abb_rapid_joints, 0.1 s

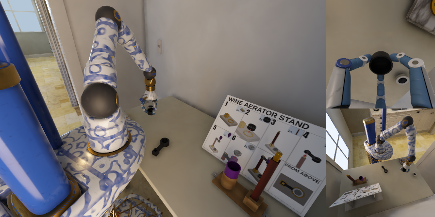R joints -38 43 -31 114 38 34 -79, 472 92 76, 0 0 -100, 50 86 0, 47, tips 0 -31 146, 28 16 146, -27 16 146. Torso joints 591. Base. Camera -206 -380 562, 76 43 -50, 50 -87 1
MoveAbsJ [-37.9,42.5,-31.2,113.7,38.3,34.3,-79.0], vmax, fine, tool0;
g_MoveTo 47.2;
Set_thumb [0.0,-31.0,145.7];
Set_index [28.0,15.9,145.7];
Set_middle [-27.2,16.1,145.8];
Set_torso [591.2];
Set_base [0.0,0.0,0.0];

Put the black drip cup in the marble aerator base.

MoveAbsJ [-45.8,38.9,-31.9,119.2,38.0,32.6,-73.2], vmax, fine, tool0;
g_MoveTo 32.3;
Set_thumb [0.0,-16.1,140.3];
Set_index [8.5,5.1,137.7];
Set_middle [-8.1,4.9,137.5];
Set_base [-0.1,0.1,0.0];
